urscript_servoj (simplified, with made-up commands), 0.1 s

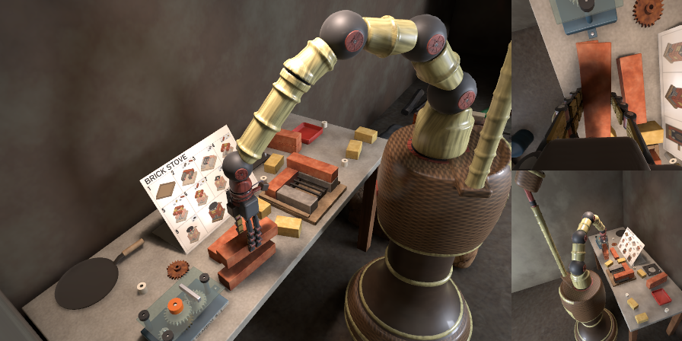R joints -29 38 30 73 0 39 -23, 611 324 114, 0 0 -100, 79 -61 1, 54. Torso joints 253. Base. Camera 356 1072 949, 21 -78 -59, -98 -20 -9
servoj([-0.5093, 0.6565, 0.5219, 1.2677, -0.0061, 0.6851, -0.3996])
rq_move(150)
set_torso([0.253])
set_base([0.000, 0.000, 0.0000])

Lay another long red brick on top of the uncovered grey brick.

servoj([-0.4707, 0.5656, 0.5451, 1.3516, -0.0060, 0.6734, -0.2767])
rq_move(177)
set_base([0.000, 0.000, 0.0003])
